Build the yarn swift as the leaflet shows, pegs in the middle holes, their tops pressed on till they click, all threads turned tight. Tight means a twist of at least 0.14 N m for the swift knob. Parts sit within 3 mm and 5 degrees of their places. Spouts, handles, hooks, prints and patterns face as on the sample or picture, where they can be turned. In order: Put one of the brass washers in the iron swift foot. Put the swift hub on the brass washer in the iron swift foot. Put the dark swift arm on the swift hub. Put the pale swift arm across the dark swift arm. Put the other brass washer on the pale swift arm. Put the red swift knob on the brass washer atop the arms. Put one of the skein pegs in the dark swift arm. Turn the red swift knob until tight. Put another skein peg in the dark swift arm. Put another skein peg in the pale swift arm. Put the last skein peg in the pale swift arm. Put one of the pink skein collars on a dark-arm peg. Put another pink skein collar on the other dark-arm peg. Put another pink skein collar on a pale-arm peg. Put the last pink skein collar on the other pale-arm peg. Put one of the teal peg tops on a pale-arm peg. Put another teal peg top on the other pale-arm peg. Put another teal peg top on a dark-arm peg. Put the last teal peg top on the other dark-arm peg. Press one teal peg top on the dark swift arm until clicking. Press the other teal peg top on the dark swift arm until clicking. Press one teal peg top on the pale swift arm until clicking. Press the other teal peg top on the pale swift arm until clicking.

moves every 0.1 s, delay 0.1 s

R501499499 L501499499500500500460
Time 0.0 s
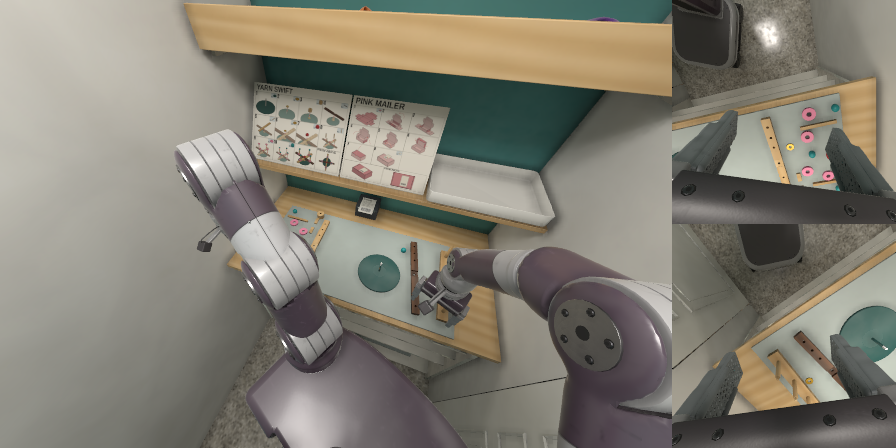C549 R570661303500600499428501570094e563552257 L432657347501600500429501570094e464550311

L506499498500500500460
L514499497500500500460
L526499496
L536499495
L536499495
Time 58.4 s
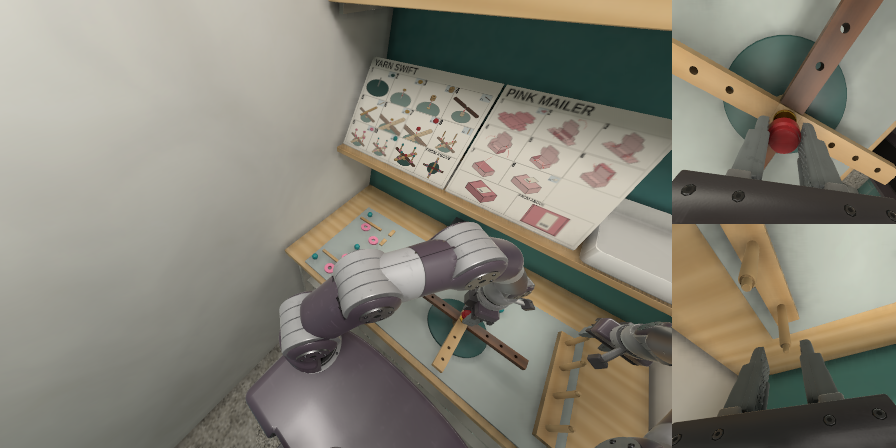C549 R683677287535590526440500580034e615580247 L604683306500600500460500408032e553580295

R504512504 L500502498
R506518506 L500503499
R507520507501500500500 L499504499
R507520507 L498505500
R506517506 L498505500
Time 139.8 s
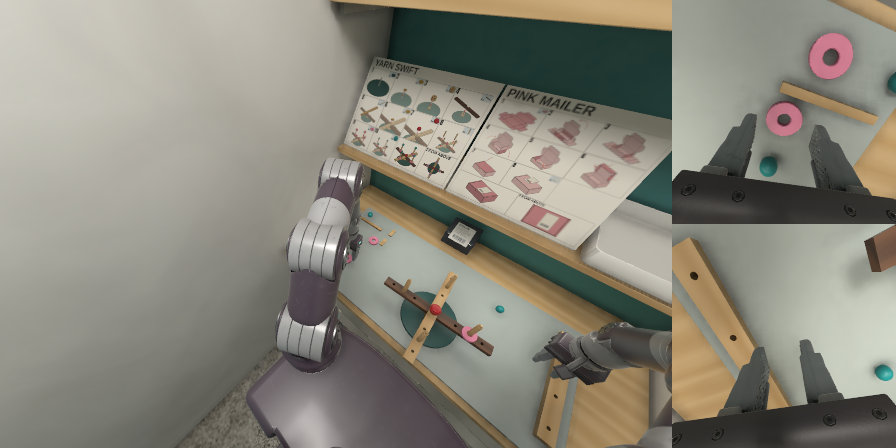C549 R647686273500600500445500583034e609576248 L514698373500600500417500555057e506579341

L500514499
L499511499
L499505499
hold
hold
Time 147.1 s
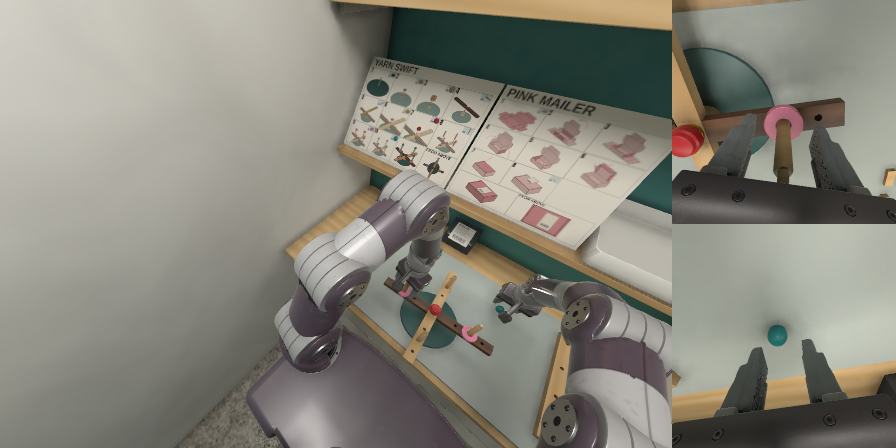C549 R646694319521595522428500569038e602591268 L561683330500600501448499585057e533566310

L503468502501490499500
L505468508502483498500
L506469516502479497500
L504477525502476497500
L501490534503475497500
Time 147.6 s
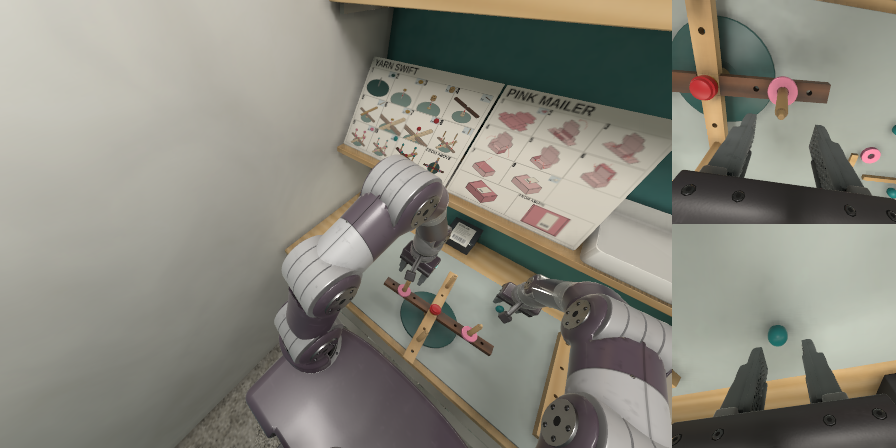C549 R646694319521595522428500569038e602591269 L563667335504600504427500569057e525557306

L497505541504473498500
L493516546505471498500
L490524548506469498500
L487528547506468498500
L486529545506468499500
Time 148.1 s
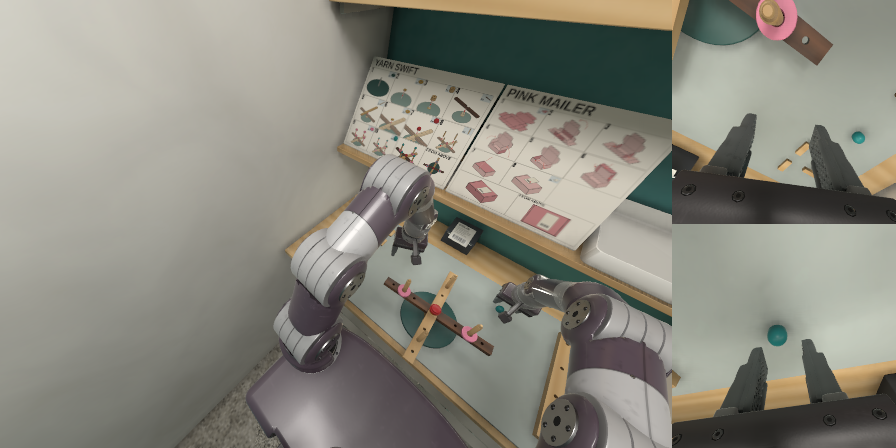C549 R646694319521595522428500569038e602591268 L561673358502599513403500523057e526563316

L486530544507469499500
L486531544508469500500
L486531544507469501500
L487528542507470502500
L488525538506474502500
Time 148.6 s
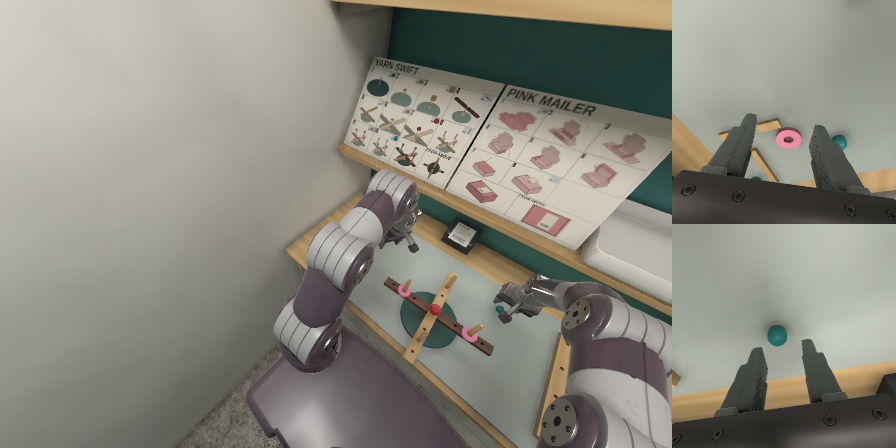C549 R646694319521595522428500569038e602591268 L554689381492597521406499466057e530580330

L490519529505480501500
L493513520504486501500
L496507511503492501500
R500499498 L499503504
L500500500501499500500
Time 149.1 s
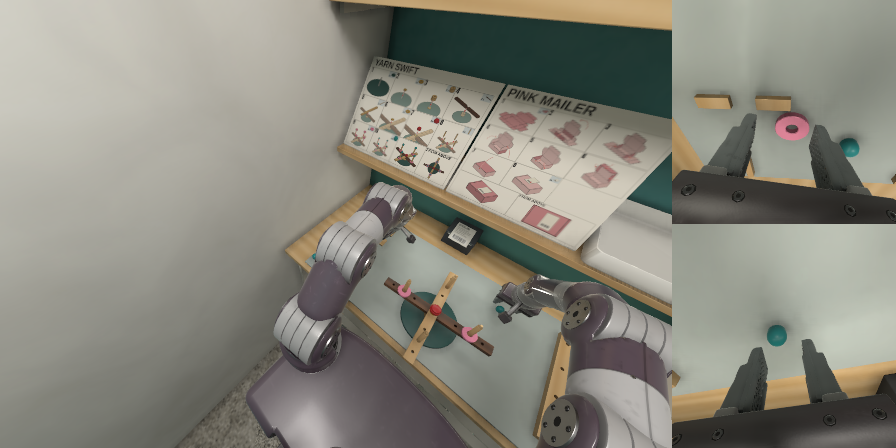C549 R646694319521595522428500569038e602591268 L550697393483596523420500441057e531594338

hold
hold
L492501498
L485504499
L484510503
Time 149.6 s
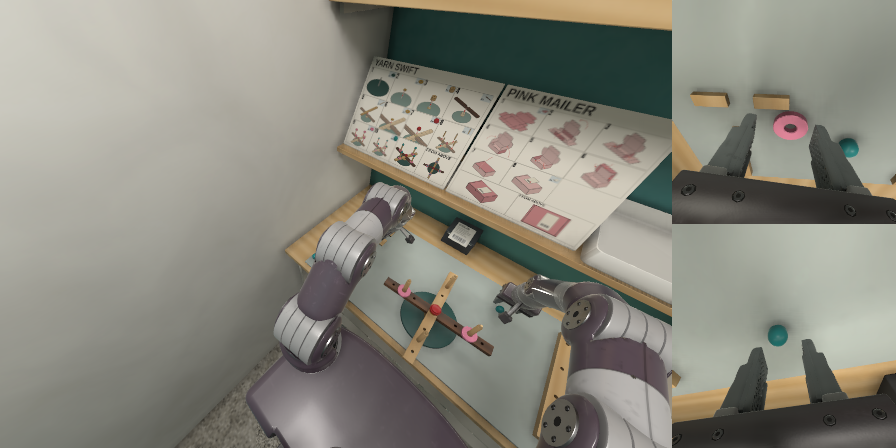C549 R646695319521595522428500569038e602591268 L548697393483596524420500440057e531594338

L487514508
L491514509
L494511507
L496506503
hold
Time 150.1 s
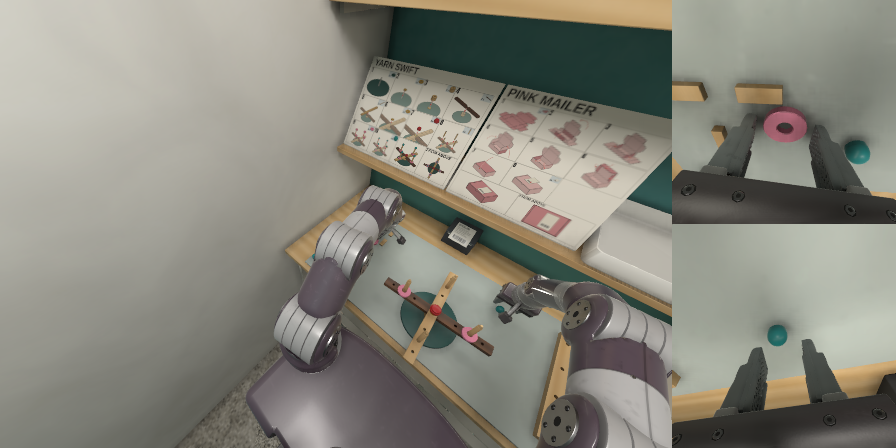C549 R646695319521595522428500569038e602591268 L543704397483596524420500440057e528599341

hold
L500499499500500500460
L500499499500500500460
L500499499500500500460
L499499499500500500490
L499499499500500500490
